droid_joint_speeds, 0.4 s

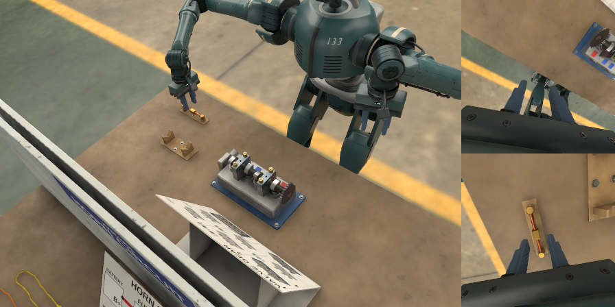R joints 116 78 -124 111 -88 80 121, 391 -389 73, 0 1 -100, 100 0 0, 32. L joints 130 71 -93 115 -61 114 -112, 329 318 313, 1 -1 -100, 31 -95 2, 40. Torso joints 332. Base. Camera 1056 628 1141, -41 -51 -76, -66 73 -14

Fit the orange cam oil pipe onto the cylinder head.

[-0.05, 0.00, -0.02, -0.01, -0.03, -0.06, -0.01, 0.71, 0.00, 0.00, 0.00, 0.00, 0.00, 0.00, 0.00, 0.63, 0.000, 0.000, 0.000, 0.000]
